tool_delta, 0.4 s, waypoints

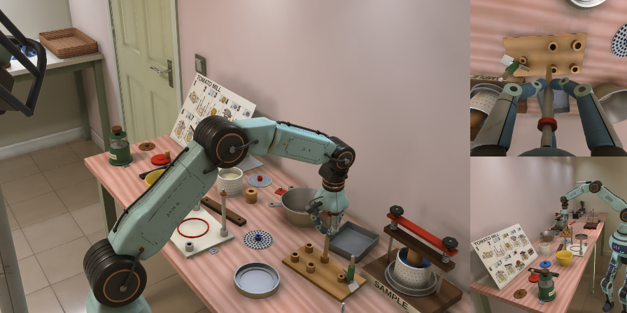R 262 900 1167, 0 100 0, -15 0 99, 7, tips 0 -12 146, 10 6 146, -10 6 146. Base. Camera 1043, 0 49 87, 100 0 0

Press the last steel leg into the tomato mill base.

R554520447494487492493t500510495i487491491m514492492 B500500500
